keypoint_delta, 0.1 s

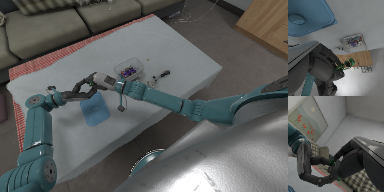R -241 411 262, -80 56 20, -51 -82 26, 6, tips 15 32 124, 17 61 126, 6 44 67. L -255 430 290, 63 -38 68, -62 -77 14, 12, tips 14 -31 124, 21 -60 125, 4 -56 125. Camera 566, 0 90 44, 100 0 0

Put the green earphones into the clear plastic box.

R500500499497494502503504499t502518494i502481493m500500498 L500500500503504500498497501t500501500i500499501m500499501
